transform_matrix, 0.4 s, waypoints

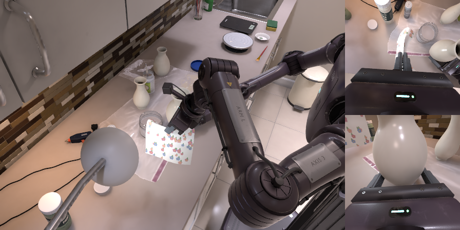R 569 62 41, 62 74 -24, 77 -64 0, 93. L 514 259 205, 47 3 -88, 8 -100 0, 2. Camera 269 761 827, 30 -64 -71, -88 -47 4
right matrix: 0.156 0.765 0.624 0.569 0.185 -0.644 0.743 0.062 0.970 -0.001 -0.242 0.041; gripper: 0.093
left matrix: 0.881 0.077 0.466 0.514 0.070 -0.997 0.032 0.259 0.467 0.004 -0.884 0.205; gripper: 0.002

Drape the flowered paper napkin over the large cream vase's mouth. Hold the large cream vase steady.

right matrix: 0.155 0.766 0.625 0.569 0.184 -0.643 0.743 0.062 0.971 0.000 -0.240 0.041; gripper: 0.085
left matrix: 0.859 -0.103 0.501 0.545 -0.084 -0.995 -0.060 0.185 0.505 0.010 -0.863 0.256; gripper: 0.000
